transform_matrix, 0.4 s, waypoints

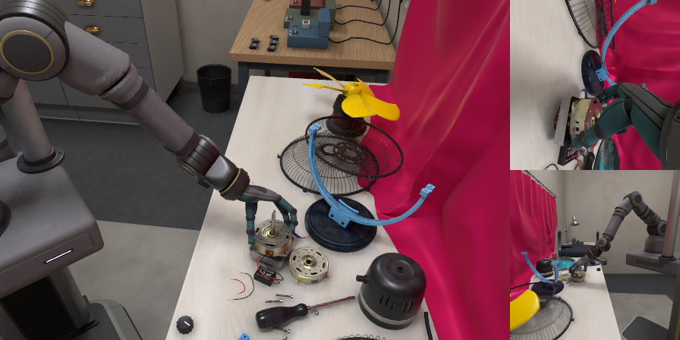R 315 469 57, 50 -10 -86, 26 96 4, 71, tips 12 -5 105, 17 77 106, 3 79 106. Camera 714 119 642, -62 48 -63, 61 79 0
matrix: -0.828 0.262 0.496 0.315 0.248 0.964 -0.095 0.469 -0.504 0.044 -0.863 0.057; gripper: 0.071; thumb: 0.012 -0.005 0.105; index: 0.017 0.077 0.106; middle: 0.003 0.079 0.106

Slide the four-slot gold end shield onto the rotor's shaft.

matrix: -0.830 0.261 0.493 0.315 0.246 0.964 -0.096 0.469 -0.501 0.041 -0.865 0.057; gripper: 0.072; thumb: 0.012 -0.006 0.105; index: 0.017 0.079 0.106; middle: 0.003 0.081 0.106
